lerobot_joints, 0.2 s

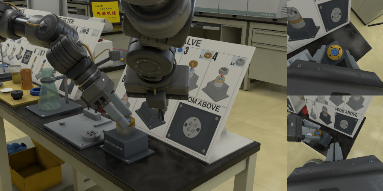R joints 81 52 -107 105 -22 -11 -96, 587 -214 178, 47 53 -71, 76 -65 0, 3. L joints 55 11 -79 84 -37 -47 -92, 596 -50 91, 54 -38 -76, -58 -82 0, 60. Torso joints 835. Base. Camera 194 -764 423, 51 80 -32, 84 -54 0
{"right_j1.pos": 80.8, "right_j2.pos": 51.6, "right_j3.pos": -107.0, "right_j4.pos": 105.3, "right_j5.pos": -21.8, "right_j6.pos": -10.7, "right_j7.pos": -96.4, "right_grip.pos": 3, "left_j1.pos": 54.8, "left_j2.pos": 11.3, "left_j3.pos": -78.8, "left_j4.pos": 83.9, "left_j5.pos": -36.5, "left_j6.pos": -46.7, "left_j7.pos": -92.1, "left_grip.pos": 55, "t1.pos": 834.6, "forward.pos": 0.0, "left.pos": 0.0, "turn_left.pos": 0.0}

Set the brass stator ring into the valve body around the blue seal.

{"right_j1.pos": 80.8, "right_j2.pos": 51.6, "right_j3.pos": -107.0, "right_j4.pos": 105.4, "right_j5.pos": -21.8, "right_j6.pos": -10.7, "right_j7.pos": -96.4, "right_grip.pos": 0, "left_j1.pos": 55.2, "left_j2.pos": 11.3, "left_j3.pos": -78.2, "left_j4.pos": 84.6, "left_j5.pos": -37.9, "left_j6.pos": -47.1, "left_j7.pos": -91.2, "left_grip.pos": 55, "t1.pos": 834.6, "forward.pos": 0.1, "left.pos": 0.0, "turn_left.pos": 0.0}
